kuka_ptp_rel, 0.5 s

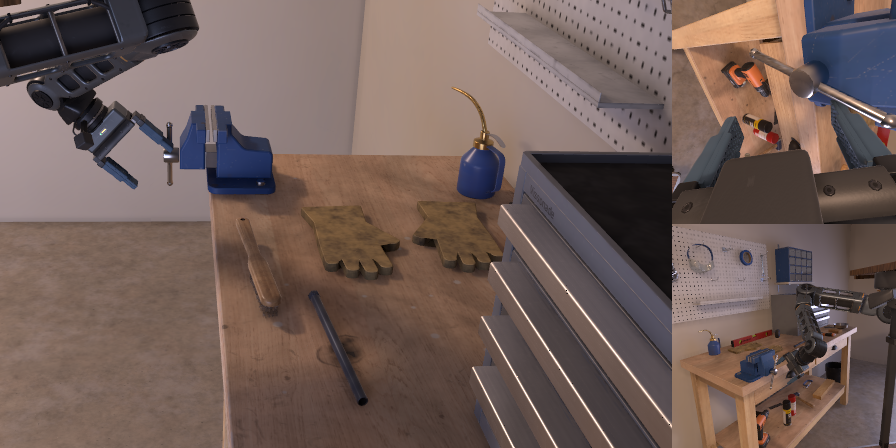R joints 30 104 -119 124 55 -97 54, 815 17 922, 52 -53 -66, 47 -47 75, 91. Torso joints 304. Camera -251 -1123 1571, 75 50 -44, 58 -81 8

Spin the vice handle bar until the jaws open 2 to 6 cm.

PTP_REL {A1 -9.65, A2 -7.03, A3 -3.06, A4 -15.21, A5 -2.13, A6 2.49, A7 -2.66}
GRIP(94.0)
SET_torso({t1 -2.9})
